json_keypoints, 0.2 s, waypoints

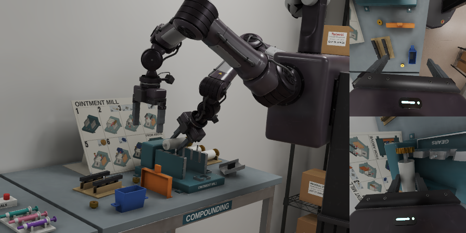R 530 -32 136, 65 -13 -75, -73 14 -67, 39. L 459 272 251, 0 -1 -100, -96 27 0, 110. Base. Camera -427 1528 549, 52 -84 -17, -84 -54 8
{"right": {"points": [451.9, -16.4, 225.9, 552.0, -35.8, 156.0, 508.7, -27.4, 116.7]}, "left": {"points": [459.1, 272.5, 371.4, 396.2, 289.1, 251.4, 521.6, 254.6, 251.4]}, "base": [0.0, 0.0, 0.000]}

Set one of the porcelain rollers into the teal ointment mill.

{"right": {"points": [452.2, -17.8, 226.5, 550.9, -37.0, 155.5, 510.7, -29.2, 118.8]}, "left": {"points": [458.6, 272.2, 371.6, 395.9, 289.0, 251.5, 521.2, 254.5, 251.6]}, "base": [0.1, 0.0, 0.000]}
